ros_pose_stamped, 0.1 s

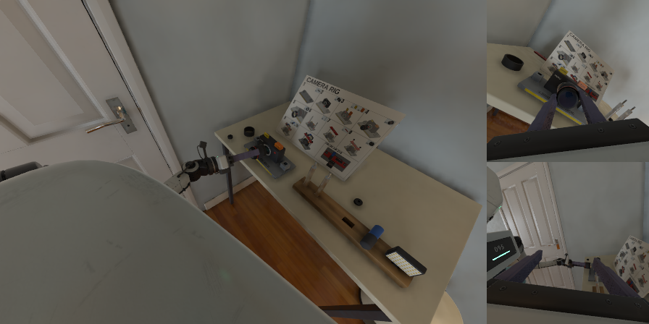R 435 -165 1195, 2 100 -7, 94 -5 -34, 128. L 544 321 872, 91 -40 -11, -21 -66 72, 55. Base. Head 38 48. Camera 132 49 1361, 53 41 -74, 62 -79 0
right_pose: {position: {x: 0.4345, y: -0.1652, z: 1.1950}, orientation: {x: -0.604, y: -0.412, z: -0.398, w: 0.554}}
right_gripper: {position: 0.1280}
left_pose: {position: {x: 0.5435, y: 0.3211, z: 0.8722}, orientation: {x: 0.730, y: 0.144, z: 0.547, w: 0.383}}
left_gripper: {position: 0.0548}
base: {forward: 0.0000, left: 0.0000, turn_left: 0.000}
head: {pan: 0.664, tilt: 0.836}

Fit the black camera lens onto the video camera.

right_pose: {position: {x: 0.4345, y: -0.1654, z: 1.1953}, orientation: {x: -0.604, y: -0.412, z: -0.398, w: 0.554}}
left_pose: {position: {x: 0.5467, y: 0.3173, z: 0.8586}, orientation: {x: 0.693, y: 0.164, z: 0.585, w: 0.387}}
left_gripper: {position: 0.0448}
base: {forward: 0.0001, left: -0.0001, turn_left: 0.000}
